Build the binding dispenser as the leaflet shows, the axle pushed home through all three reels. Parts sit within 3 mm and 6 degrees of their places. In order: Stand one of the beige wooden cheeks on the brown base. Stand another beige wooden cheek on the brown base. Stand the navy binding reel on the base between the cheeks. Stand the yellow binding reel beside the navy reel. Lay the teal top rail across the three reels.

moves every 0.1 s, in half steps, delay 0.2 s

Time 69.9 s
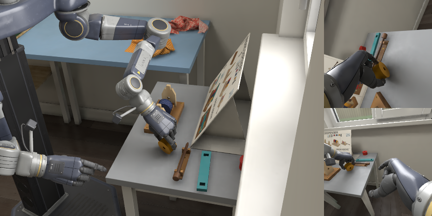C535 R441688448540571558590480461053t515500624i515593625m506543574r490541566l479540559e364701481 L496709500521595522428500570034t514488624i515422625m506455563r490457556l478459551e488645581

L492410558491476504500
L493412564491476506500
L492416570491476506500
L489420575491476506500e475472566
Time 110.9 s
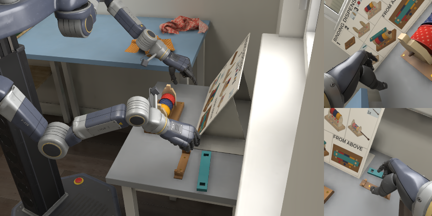C535 R514701485511593536598496482035t515513624i515581626m506544574r490540566l479539560e411685477 L515705590529595509414522545054t515501624i515405626m506457574r490459566l479461560e430618643

R532520470
R513512486500500500500
hold
hold
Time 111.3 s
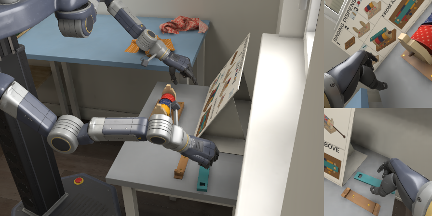C535 R526707474506591541599500484035t515513624i515581626m506544574r490540566l479539560e422675471 L515705590529595509414522545054t515501624i515405626m506457574r490459566l479461560e430618643

hold
hold
R498522500t500506500i500495500
R498542500498502500500
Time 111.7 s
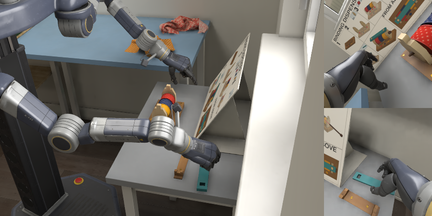C535 R526707474506591541599500484035t515513624i515581626m506544574r490540566l479539560e422674471 L515705590529595509414522545054t515501624i515405626m506457574r490459566l479461560e430618643

R498544499i500495500
R498534500t500504500i500495500
R498524499t500503500i500494500
R498516499t500503500i500494500
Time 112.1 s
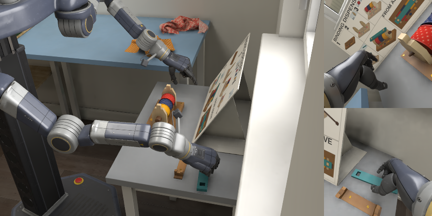C535 R526714474506592540599501484028t515518624i515576626m506544574r490540566l479539560e421675471 L515705590529595509414522545054t515501624i515405626m506457574r490459566l479461560e430618643

R498506499t500503500i500494500
Rt499504500i499494500
Ri499494499
Rt499504500i500493499
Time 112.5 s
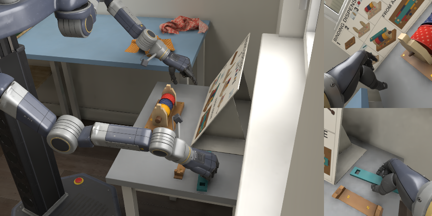C535 R527718474507592540599500483022t516520624i516570626m506544574r490540566l479539560e421676471 L514705590529595509414522545054t515501624i515405626m506457574r490459566l479461560e430618643

Rt499500500i500497500
Rt500507499i501493499m500500499r500500499l500500499
Rt500513497i502487496m500500497r500500497l501500497
Rt501518495i503483494
Rm500500497r500500497l501501497
